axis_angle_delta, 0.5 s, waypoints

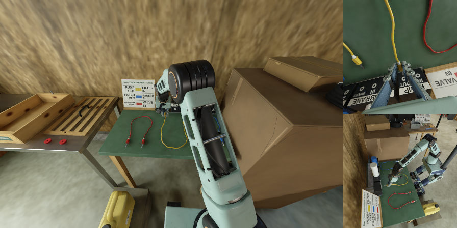R 651 222 61, 35 0 -94, -1 100 0, 17. Base. Head 3 41. Camera 4 140 615, 76 4 -65, 6 -100 0

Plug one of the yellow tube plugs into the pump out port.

position: 1.1 -0.1 0.0; rotation: 0.42 -0.48 0.77 0.1; gripper: 0.0
base: 0.0 0.0 0.0
head: -0.1 0.0
